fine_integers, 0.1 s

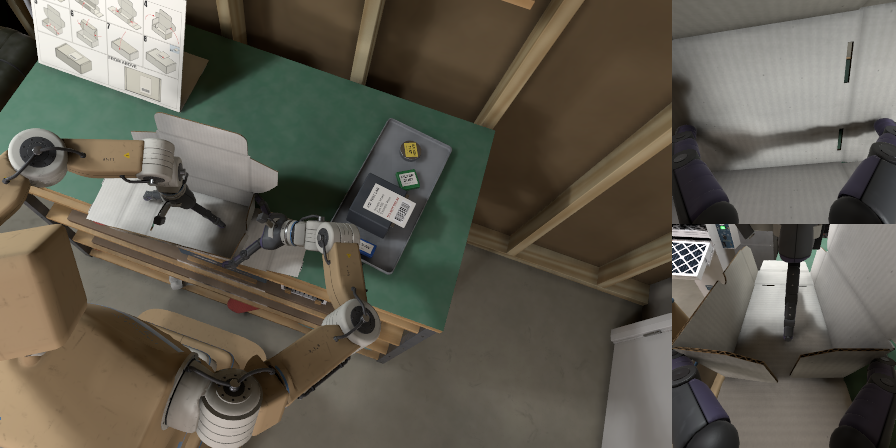R 416 -98 43, -6 89 -46, 100 6 -1, 126, tips 0 -98 128, 0 99 131. L 422 47 -4, 0 -1 -100, 1 100 -1, 126, tips 0 102 126, 0 -103 128. Base. Camera 39 -371 1230, 37 3 -93, 32 -94 9
41612,-9835,4252,-15063,-15798,-8993,12610,0,-9840,12830,0,9918,13065,42190,4665,-433,186,31389,-102,12610,0,10164,12611,0,-10271,12817,0,0,0

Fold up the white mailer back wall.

41597,-9868,4596,-14904,-16031,-9001,12610,0,-9799,12873,0,9240,13575,42040,4607,-1161,180,31426,32,12610,0,9712,12992,0,-9722,13281,2,5,-1
